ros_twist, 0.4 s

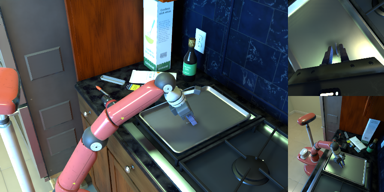R 580 -211 982, 49 -20 -85, -38 -93 0, 22. Camera -79 -892 1770, 43 68 -59, 84 -54 -1

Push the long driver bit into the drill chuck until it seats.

twist: {linear: {x: -0.110, y: 0.122, z: 0.063}, angular: {x: -0.02, y: 0.06, z: 0.15}}
gripper: {position: 0.022}
